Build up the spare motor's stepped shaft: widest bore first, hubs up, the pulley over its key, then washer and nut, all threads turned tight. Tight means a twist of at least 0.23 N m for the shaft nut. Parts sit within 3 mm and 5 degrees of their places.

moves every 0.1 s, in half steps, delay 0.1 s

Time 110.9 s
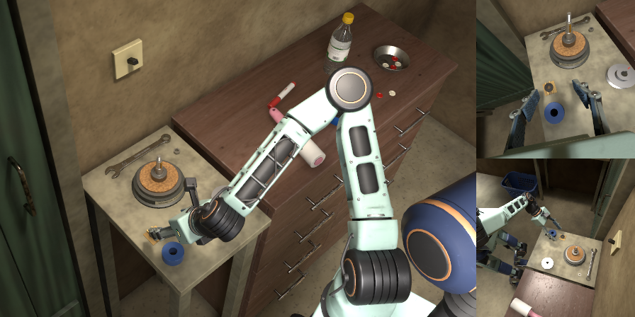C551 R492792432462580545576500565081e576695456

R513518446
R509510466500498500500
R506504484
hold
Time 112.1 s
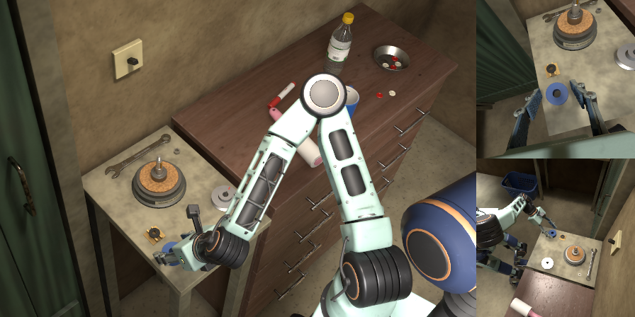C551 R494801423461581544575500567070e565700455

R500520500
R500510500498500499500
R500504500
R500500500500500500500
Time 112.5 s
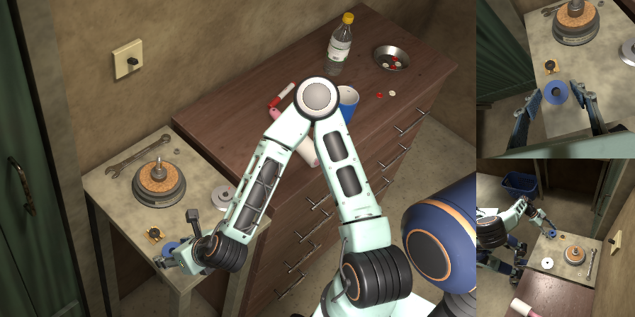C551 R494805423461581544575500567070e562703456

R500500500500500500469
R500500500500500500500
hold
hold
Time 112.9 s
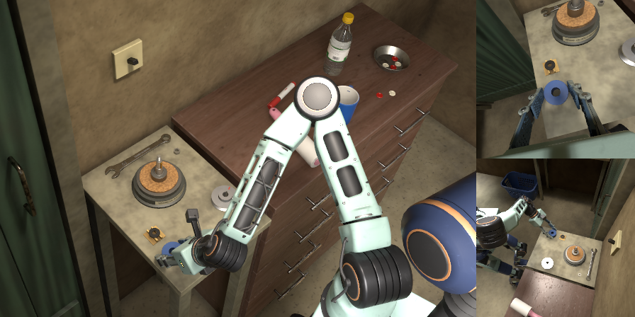C551 R494805423461581544575500567053e562703456

hold
hold
hold
hold
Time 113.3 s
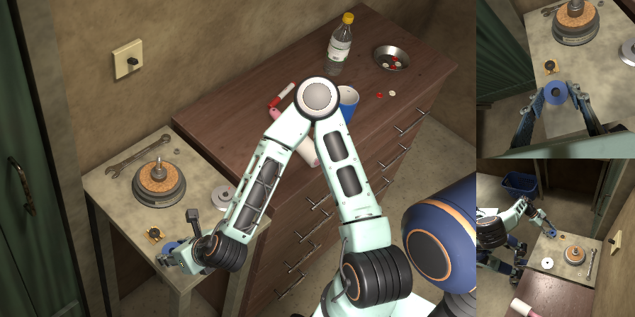C551 R494805423461581544575500567053e562703456

R498478509
R494454521
R490440543e561462501
R487436560e573466501
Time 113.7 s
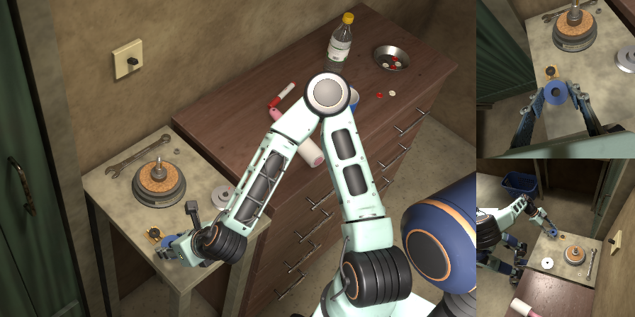C551 R493799426461581543574500567053e566699456

R482438574
R481440577
R481442578
R481446578
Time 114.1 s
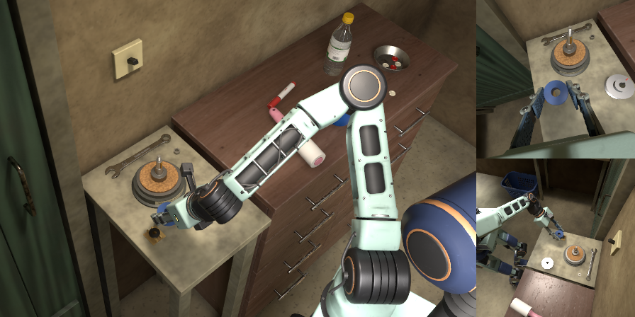C551 R489786442462582543574500567053e582692456

R481446578e542494500
R480444581e536500502
R482448580
R481454577
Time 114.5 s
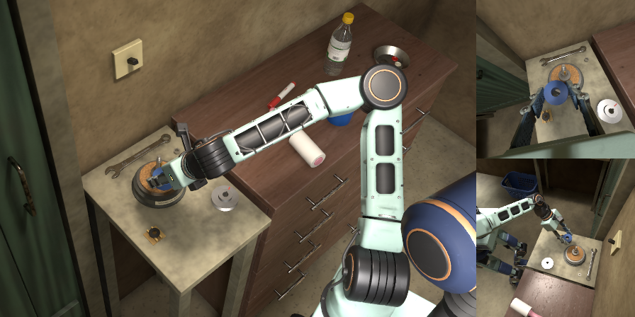C551 R485774460461582543574500567053e592691455

R483470570
R486486558
R492504536
R498514513
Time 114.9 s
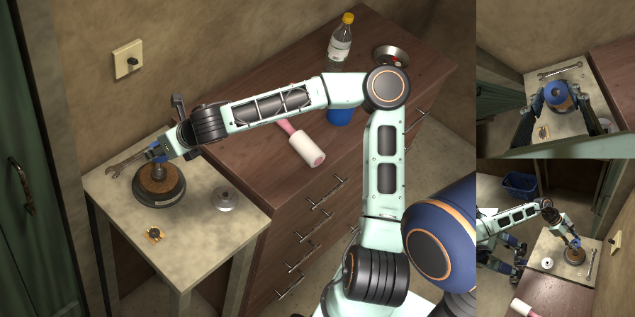C551 R482769474461581543575500567053e594692456

R500512500
hold
hold
hold
hold
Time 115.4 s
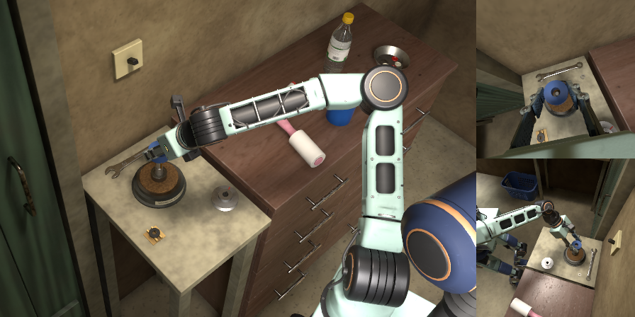C551 R482771474461581544574500567053e593693457

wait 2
R500502500
R498508501
R498516501
R499522498e495516510
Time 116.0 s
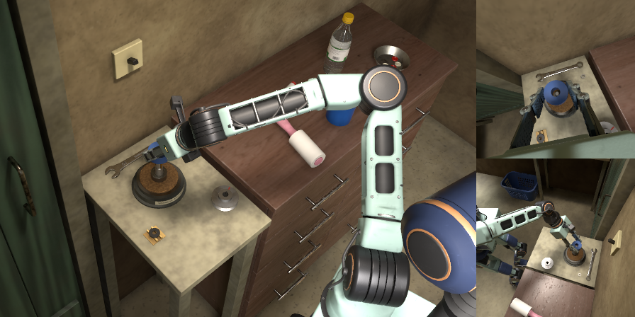C551 R481773475461581544575500567053e593694457

R501526498
R500526500
R499522498
R500518500
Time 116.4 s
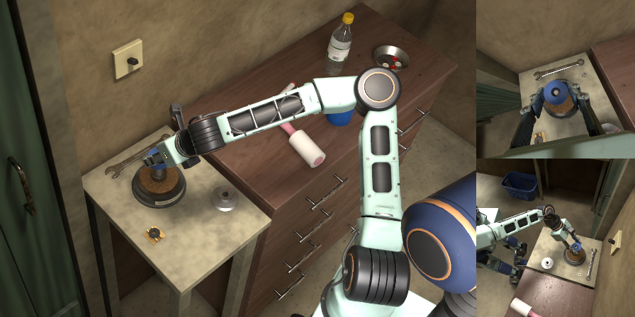C551 R481779475461581544574500567053e592697459

R501514502
R501512502
hold
hold
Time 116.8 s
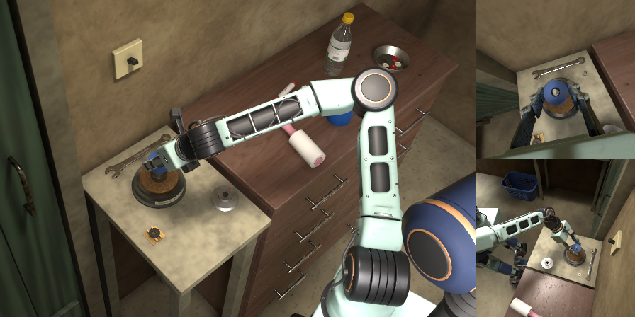C551 R481782475461581544574500567053e591698460

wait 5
R500500500
R500502500
R500508500
R500514500
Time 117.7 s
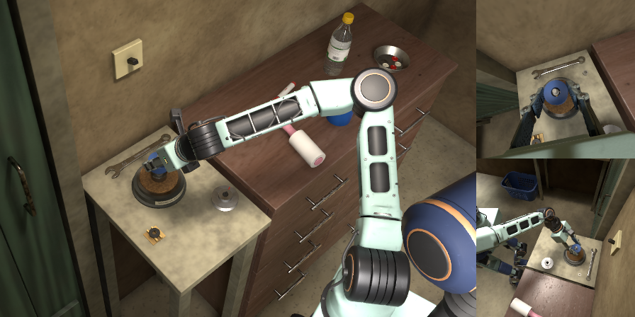C551 R481783475461581544575500567053e591699460

R500520500
R499522498
R499520498
R499516498
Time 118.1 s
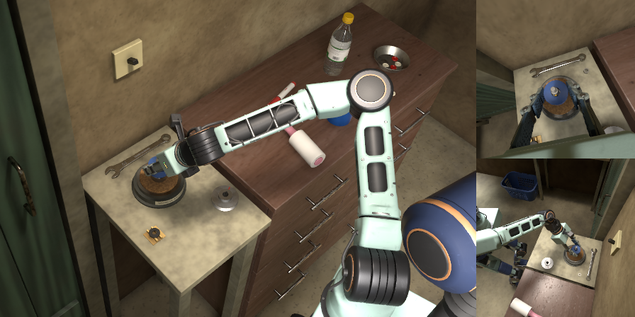C551 R481787475461581544575500567053e590701461

R500508500
hold
hold
R500498500500500500519
hold
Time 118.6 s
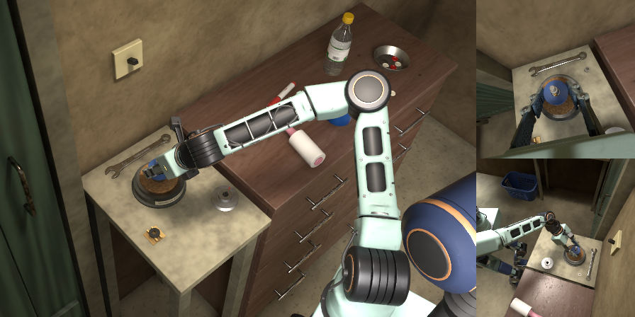C551 R481789475461581544574500567053e589702461

R500498500
hold
hold
hold
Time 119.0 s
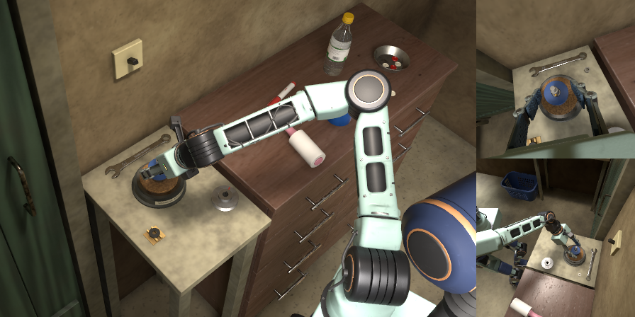C551 R481789475461581544574500567072e589702461

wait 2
R500472500
R500444500499498496500e511474486
R502420501494492487500e511466482
R508412500489486478500e507466481
